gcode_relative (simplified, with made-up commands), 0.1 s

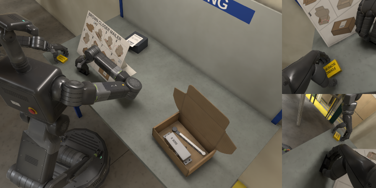R 359 -4 18, 0 1 -100, 16 99 1, 43, tips 15 18 124, 21 76 125, 4 76 125, -12 77 121, -28 79 109. L 401 193 15, 0 0 -100, -98 21 0, 68, tips 15 -6 124, 21 -88 126, 4 -88 125, -13 -89 122, -28 -90 109. Base. Camera -417 -738 1107, 55 24 -80, 40 -92 0

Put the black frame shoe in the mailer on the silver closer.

T1 G91 G1 X0.0 Y0.0 Z0.0 A0.0 B0.0 C0.0 S34.1
T2 G91 G1 X0.0 Y0.0 Z0.0 A0.0 B0.0 C0.0 S58.0
